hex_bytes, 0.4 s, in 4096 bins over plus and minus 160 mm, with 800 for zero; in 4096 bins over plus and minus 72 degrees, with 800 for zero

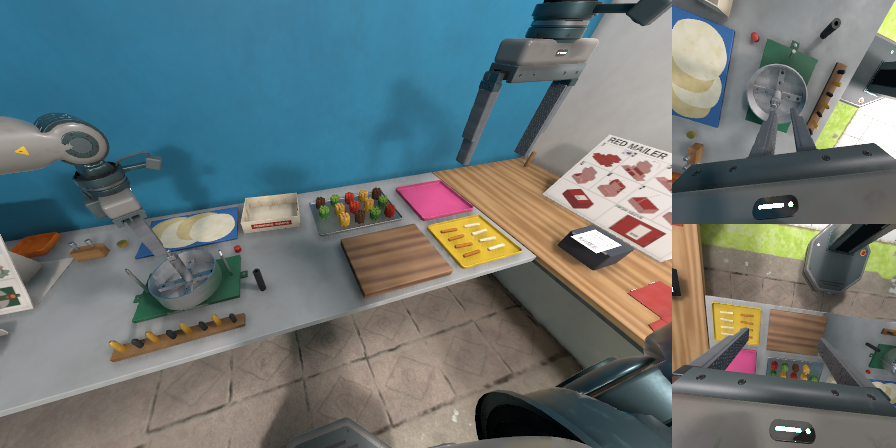R 301 181 407, 0 100 0, -96 0 -28, 128. L -428 398 363, -1 100 0, 71 1 -70, 25. Base. Camera 599, 0 67 75, 100 0 0

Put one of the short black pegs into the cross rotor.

8068037FD8008008000005D6AFCA868067FE7F2CDE800800800
